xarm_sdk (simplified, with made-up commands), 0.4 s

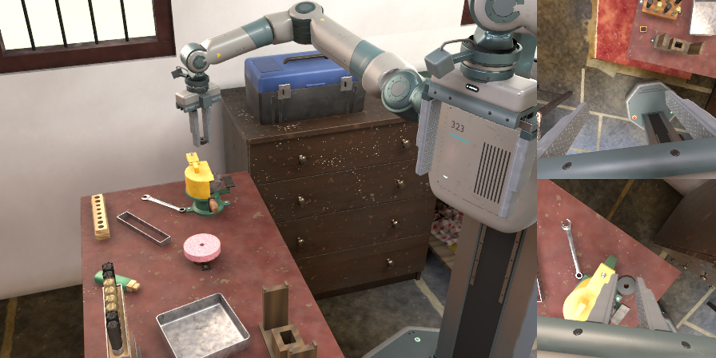R 360 -768 172, 0 0 -100, -100 -8 0, 29. L 501 201 546, 0 0 -100, 0 -100 0, 128. Base. Camera 1123 571 972, -51 -68 -52, -79 61 -1
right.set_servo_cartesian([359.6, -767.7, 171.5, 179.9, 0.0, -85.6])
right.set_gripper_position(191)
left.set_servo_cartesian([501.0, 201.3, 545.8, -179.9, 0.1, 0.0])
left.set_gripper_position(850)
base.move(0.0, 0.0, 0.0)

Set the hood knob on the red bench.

right.set_servo_cartesian([324.4, -772.0, 135.7, 179.7, 0.0, -134.4])
right.set_gripper_position(0)
left.set_servo_cartesian([501.0, 201.4, 545.8, -180.0, 0.1, 0.0])
